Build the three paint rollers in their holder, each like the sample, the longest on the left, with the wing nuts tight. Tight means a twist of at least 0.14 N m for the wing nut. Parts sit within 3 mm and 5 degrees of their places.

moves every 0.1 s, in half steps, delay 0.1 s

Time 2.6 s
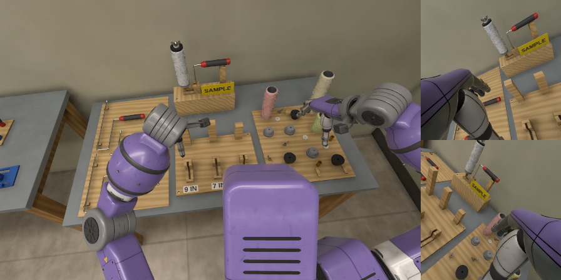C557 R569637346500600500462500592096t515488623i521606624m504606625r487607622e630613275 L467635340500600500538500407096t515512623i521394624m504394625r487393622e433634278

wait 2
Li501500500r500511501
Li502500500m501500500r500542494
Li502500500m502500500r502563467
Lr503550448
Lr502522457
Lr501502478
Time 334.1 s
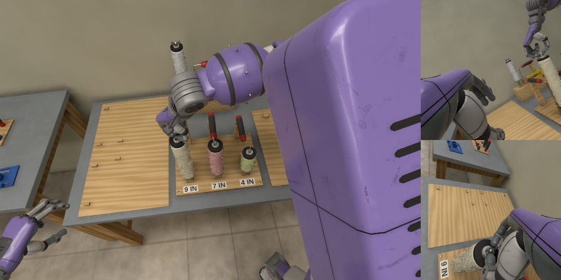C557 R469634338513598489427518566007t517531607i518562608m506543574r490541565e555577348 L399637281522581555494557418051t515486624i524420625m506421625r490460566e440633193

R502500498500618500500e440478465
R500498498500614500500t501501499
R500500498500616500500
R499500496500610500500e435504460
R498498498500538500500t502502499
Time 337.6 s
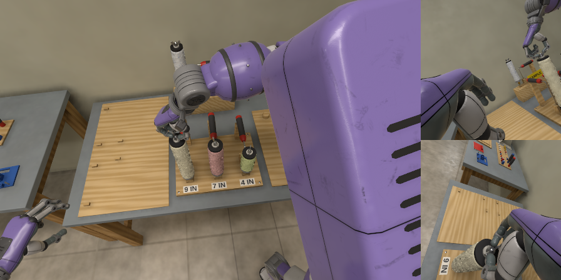C557 R469635338515598491416518551007t517531606i518562607m506543574r490541565e556578349 L399637281522581555494557418051t515486624i524420625m506421625r490460566e440633193

R500500500500616502500i500500501
R500500500502596502500t501501500e456478475
R500500500502550500500
Ri499501500
hold
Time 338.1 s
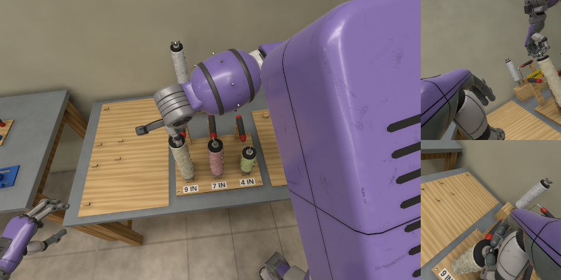C557 R468634338506599484464517592007t517531607i518562608m506543574r490541565e547574344 L399637281522581555494557418051t515486624i524420625m506421625r490460566e440633193

hold
R500500498498546500500
R503500496498594500500e449492469
R501500496498614500500i500499500
R500498498500600498500
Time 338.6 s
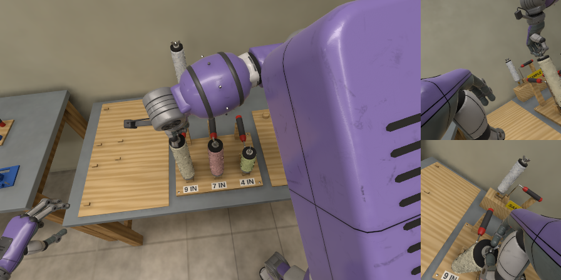C557 R468635337497598482517518597008t518531607i518563608m506543574r490541565e539573339 L399638281522581555495557418051t515486624i524420625m506421625r490460566e440634193

R500496500500520498500t501502499
R500494502500434500500i500499499e533486517
R502490502500392500500t500502499
R502486502500384500500t499500500
R498488502500384500500e568510537
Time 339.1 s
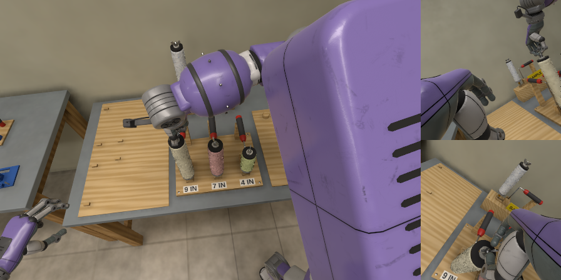C557 R469633337506598483472518594005t518533606i518562608m506543574r490541565e546573343 L400637281522581555494557418051t515486624i524420625m506421625r490460566e440633193

R496486501500384502500e559514531
R498488502498384500500t500499500e552522527
R498490500498386500500
R498496502498388502500
R498500502500390502500
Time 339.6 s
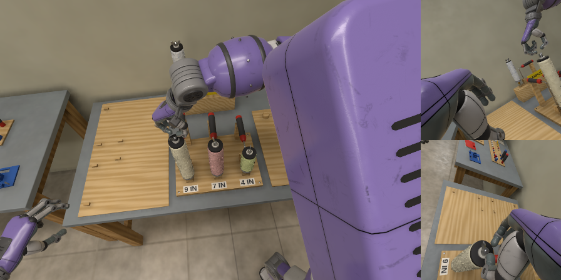C557 R468630338518598495407519530006t517532606i518562608m506543574r490541565e556577348 L400637281522581555494557418051t515486624i524420625m506421625r490460566e440633193

R496500499500388502500
R496500499500384500500
R496500497500382500500e450526485
R496500497500384500500
R498504498500382500500
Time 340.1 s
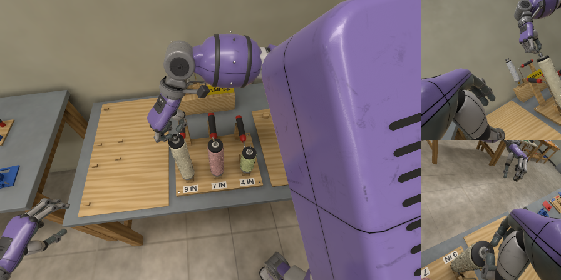C557 R467629339511599513435517426006t517531606i518562608m506543574r490541565e547589347 L399637281522581555494557418051t515486624i524420625m506421625r490460566e440633193

R501510496500384498500
R501518496500384498500
R499522496500394498500e426500446
R498518500502472498500e485500485
R500510502504558499500e541504531
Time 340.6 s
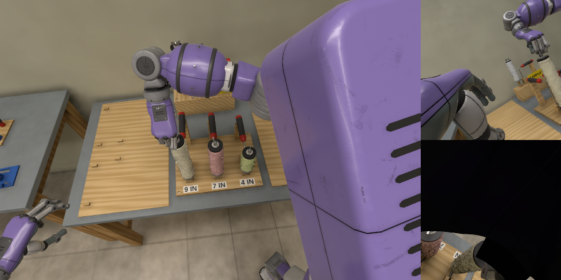C557 R466634337498599516510516402006t517531606i518562608m506543574r490541565e531591338 L399638281522581555495557418051t515486624i524420625m506421625r490460566e440633193

R503506507502606498500e577506551
R503502507500616500500
R501500504500618502500
R502500502500618502500e579480533
R501500504500616502500
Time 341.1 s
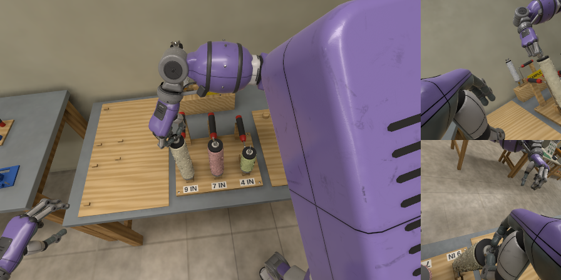C557 R467634338515598510422518441007t517531606i518563608m506543574r490541565e550590349 L399637281522581555494557418051t515486624i524420625m506421625r490460566e440633193

R503500505500612502500
R504500503502612502500
R504500503502612502500e513454497
R502500500500614502500
R502500500498616500500
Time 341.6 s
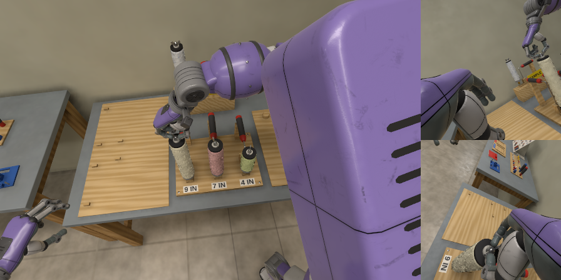C557 R469635338517598493409518537007t517531606i518562607m506543574r490541565e557580349 L400638281522581555495557418051t515486624i524420625m506421625r490460566e440634193

R500498500500618500500t501501500i500500501e456464475
R500500498502616500500
R500500498502616500500e438476465
R502500498500616500500
R500500498500616500500
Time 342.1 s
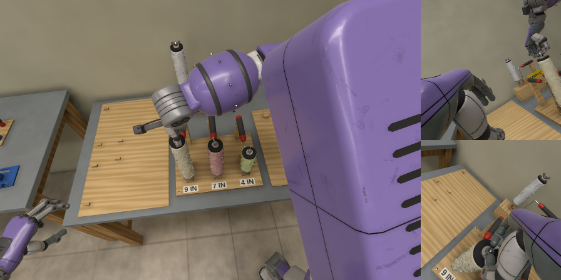C557 R468634337504598483478518596007t517531607i518563608m506543574r490541565e546574343 L399637281522581555494557418051t515486624i524420625m506421625r490460566e440633193

R501502496500614500500e435504460 Le498500500
R500498498500548500500i500500499
R500494500500456498500t501502499
R500492502498402498500
R500490502498386500500e564498536
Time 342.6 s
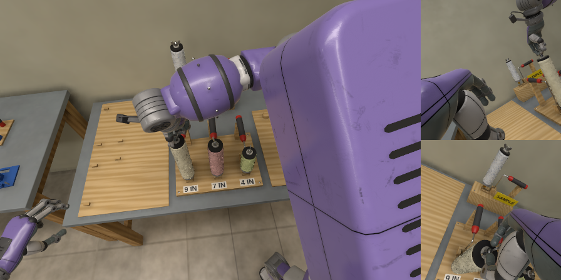C557 R468633337501598483499517598006t518532606i518562608m506543574r490541565e541573341 L399637281522581555494557418051t515486624i524420625m506421625r490460566e440633193

R498488502498384500500t500499500e564502534
R498486502500384500500t499499500e561510531
R498488502498384502500e553524529
R498490500498388502500e544530525
R498494502500418502500e527524516
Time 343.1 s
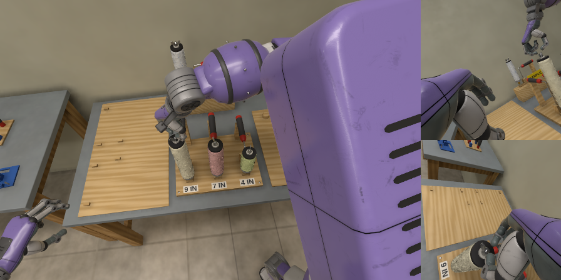C557 R468631338515598490418518554007t518532606i518562607m506543574r490541565e554576347 L399637281522581555494557418051t515486624i524420625m506421625r490460566e440633193

R498498502500466502500
hold
R500500500498500500500
hold
hold
